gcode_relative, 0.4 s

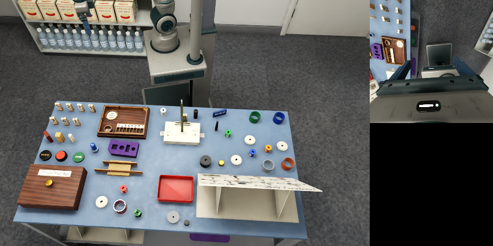R 404 111 376, 0 0 -100, 0 -100 0, 110. Base. Camera 185 1246 1234, -10 -53 -84, -98 19 0

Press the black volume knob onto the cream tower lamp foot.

G91 G1 X-0.8 Y1.1 Z0.0
M100 (base) 23.5 2.6 12.9
